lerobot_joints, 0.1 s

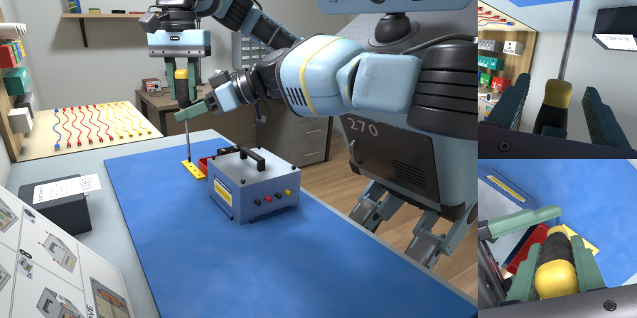R joints 156 22 -110 75 -58 93 -2, 566 -139 236, 1 1 -100, 77 -64 0, 29. L joints 132 12 -93 105 -143 54 77, 562 -139 198, 70 -59 -40, 65 76 0, 55. Torso joints 350. Base. Camera 773 461 365, -44 -80 -40, -87 49 -1
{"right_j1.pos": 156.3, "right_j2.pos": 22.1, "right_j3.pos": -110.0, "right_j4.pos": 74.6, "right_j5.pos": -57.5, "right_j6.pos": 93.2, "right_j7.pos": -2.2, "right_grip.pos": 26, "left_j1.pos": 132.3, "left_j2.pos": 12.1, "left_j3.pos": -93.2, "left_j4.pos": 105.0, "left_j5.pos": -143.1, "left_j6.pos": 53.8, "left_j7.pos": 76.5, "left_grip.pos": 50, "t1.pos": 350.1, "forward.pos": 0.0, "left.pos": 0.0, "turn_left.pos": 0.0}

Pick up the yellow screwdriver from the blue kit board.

{"right_j1.pos": 156.3, "right_j2.pos": 22.0, "right_j3.pos": -109.9, "right_j4.pos": 74.6, "right_j5.pos": -57.5, "right_j6.pos": 93.2, "right_j7.pos": -2.2, "right_grip.pos": 0, "left_j1.pos": 132.7, "left_j2.pos": 13.1, "left_j3.pos": -92.7, "left_j4.pos": 107.0, "left_j5.pos": -142.7, "left_j6.pos": 54.8, "left_j7.pos": 76.7, "left_grip.pos": 50, "t1.pos": 350.1, "forward.pos": 0.0, "left.pos": -0.1, "turn_left.pos": 0.0}
